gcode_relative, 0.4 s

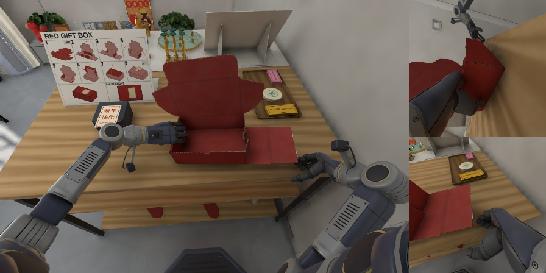R 378 -319 47, 13 59 -80, 81 -52 -25, 64, tips 15 7 124, 21 86 126, 4 86 125, -13 88 122, -27 89 109. L 544 71 32, 56 -44 -71, 25 90 -36, 4, tips 15 -39 123, 22 -57 124, 3 -58 124, -13 -60 121, -26 -62 109. Base. Head -3 52. Camera 108 -4 595, 61 -3 -79, -5 -100 0

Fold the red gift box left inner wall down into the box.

T1 G91 G1 X4.4 Y18.1 Z-5.3 A0.0 B0.0 C0.0 S64.3
T2 G91 G1 X-0.4 Y0.0 Z0.2 A0.7 B-0.4 C0.0 S0.0
